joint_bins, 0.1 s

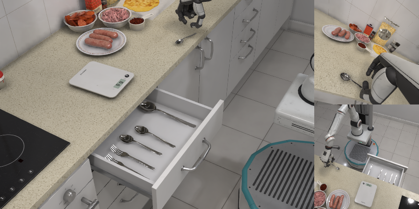R joints 4 8 107 -6 30 0, 681 -14 954, 5 10 -99, 98 -19 3, 9, tips 24 45 155, 25 89 157, 9 62 106, -14 57 94, -30 56 85. Torso joints 409. Camera -112 1458 1941, 42 -63 -66, -85 -53 -3

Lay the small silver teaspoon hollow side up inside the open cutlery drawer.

128 128 132 130 123 128 17 128 128 128 128 128 128 128 128 128 128 128 128 128 128 128 128
